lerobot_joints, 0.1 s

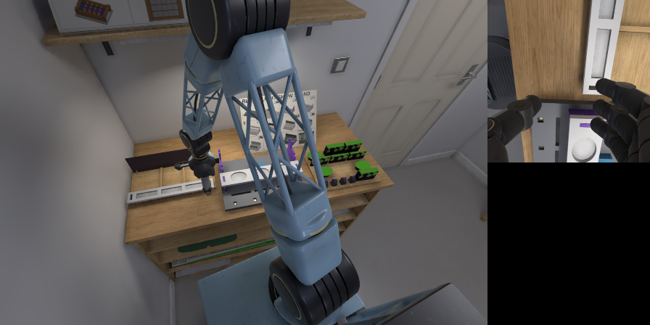R joints -8 31 6 125 -10 23 32, 576 110 998, 3 -1 -100, 98 -18 3, 69, tips 0 -49 176, 30 43 178, 0 43 178, -30 43 178. Torso joints 633. Base. Camera 11 174 1780, 59 -25 -77, -38 -92 0
{"j1.pos": -7.5, "j2.pos": 31.1, "j3.pos": 5.8, "j4.pos": 125.0, "j5.pos": -9.8, "j6.pos": 23.0, "j7.pos": 31.5, "grip.pos": 45, "thumb_x.pos": 0.0, "thumb_y.pos": -48.9, "thumb_z.pos": 176.1, "index_x.pos": 30.3, "index_y.pos": 43.4, "index_z.pos": 178.1, "middle_x.pos": 0.0, "middle_y.pos": 43.3, "middle_z.pos": 177.9, "ring_x.pos": -30.3, "ring_y.pos": 43.4, "ring_z.pos": 178.1, "t1.pos": 632.7, "forward.pos": 0.0, "left.pos": 0.0, "turn_left.pos": 0.0}

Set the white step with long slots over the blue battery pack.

{"j1.pos": -11.0, "j2.pos": 33.7, "j3.pos": 5.4, "j4.pos": 121.7, "j5.pos": -9.4, "j6.pos": 23.5, "j7.pos": 34.0, "grip.pos": 39, "thumb_x.pos": 0.0, "thumb_y.pos": -47.0, "thumb_z.pos": 176.1, "index_x.pos": 30.3, "index_y.pos": 42.4, "index_z.pos": 178.1, "middle_x.pos": 0.0, "middle_y.pos": 42.3, "middle_z.pos": 177.9, "ring_x.pos": -30.3, "ring_y.pos": 42.4, "ring_z.pos": 178.1, "t1.pos": 632.7, "forward.pos": 0.0, "left.pos": 0.0, "turn_left.pos": 0.0}
